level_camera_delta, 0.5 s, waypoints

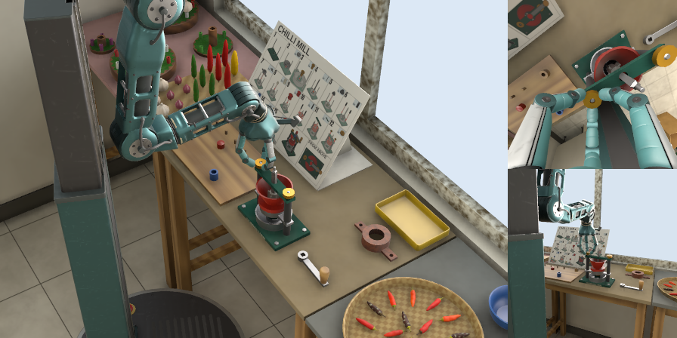R 18 1424 1560, 4 100 -8, -49 -5 -87, 25, tips 0 -20 152, 18 10 151, -18 10 151. Base. Camera 1590, 0 68 73, 100 0 0

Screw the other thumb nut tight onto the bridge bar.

R500500499499470502503t500499500i501500500m498501500 B500500500
